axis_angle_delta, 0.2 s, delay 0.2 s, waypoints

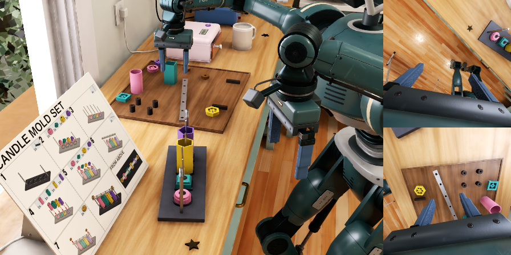R 440 -356 159, 0 1 -100, 92 -40 0, 59. L 381 336 284, 0 0 -100, 0 -100 0, 110. Base. Camera 733 1017 786, -21 -83 -51, -97 24 0

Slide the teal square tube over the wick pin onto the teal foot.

right position: -1.8 -12.4 -0.8; rotation: -0.23 0.00 -0.97 3.1; gripper: 6.2
left position: 0.0 -0.1 0.1; rotation: 0.95 -0.30 0.03 0.1
